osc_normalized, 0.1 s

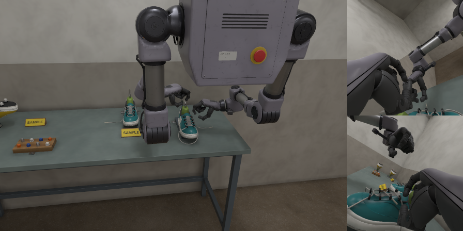R 453 -41 905, 6 67 -74, 27 70 66, 8, tips 16 30 108, 22 62 109, 5 43 74, -11 40 66, -27 37 59. L 399 36 1010, 16 -62 -77, -22 74 -64, 6, tips 15 -31 109, 22 -61 110, 5 -43 74, -11 -40 66, -27 -38 59. Base. Camera -737 297 1496, 89 -16 -43, -17 -99 3

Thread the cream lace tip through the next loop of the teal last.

[-0.027, 0.020, -0.012, 0.044, -0.060, -0.039, 0.86, -0.001, 0.013, 0.000, 0.000, -0.011, -0.001, 0.000, 0.000, 0.000, 0.000, 0.000, 0.000, 0.000, 0.000, 0.000, 0.000, 0.000, 0.000, 0.000, 0.000, 0.000, 0.88, 0.000, 0.000, 0.000, 0.000, 0.000, 0.000, 0.000, 0.000, 0.000, 0.000, 0.000, 0.000, 0.000, 0.000, 0.000, 0.000, 0.000, 0.000]
